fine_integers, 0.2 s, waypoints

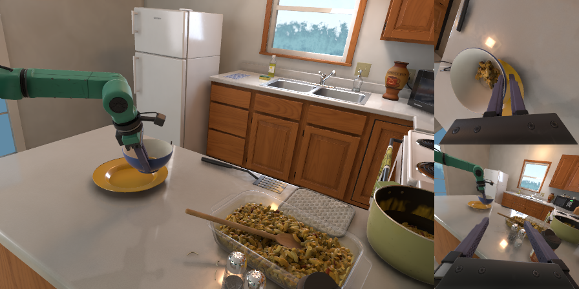R 411 -31 206, 27 96 -7, 96 -26 12, 80. L 376 513 99, 28 27 -92, -7 -95 -30, 11. Camera 364 -259 498, 24 89 -39, 97 -23 8
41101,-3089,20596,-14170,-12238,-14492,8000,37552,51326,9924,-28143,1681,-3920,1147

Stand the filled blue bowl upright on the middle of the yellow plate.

41064,-3136,20587,-14164,-12228,-14511,8000,34319,52833,9012,-28040,827,-3791,0
